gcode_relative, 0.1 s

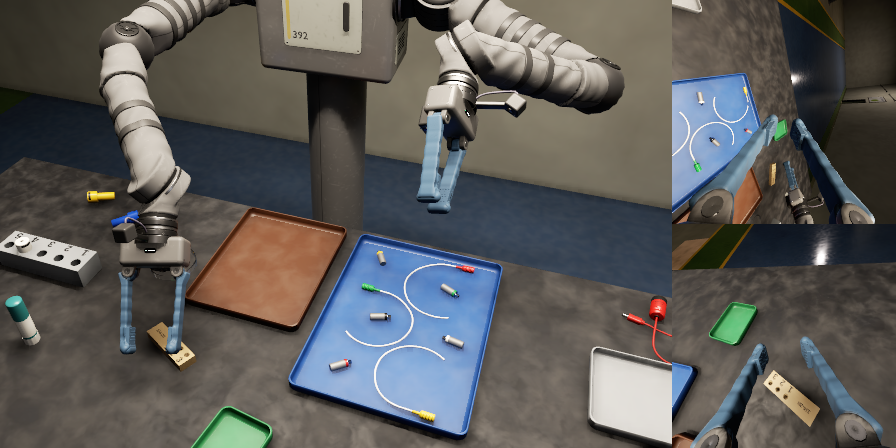R 838 -31 928, 73 23 -65, 28 -96 -3, 52. L 619 344 1130, 86 2 -51, 48 -38 79, 22. Camera 1322 423 1651, -74 -24 -63, -30 95 -1

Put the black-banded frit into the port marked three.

T1 G91 G1 X-1.8 Y-0.8 Z0.8 A0.2 B0.5 C2.0 S52.3
T2 G91 G1 X5.7 Y-7.8 Z-17.6 A0.3 B3.4 C1.8 S21.7
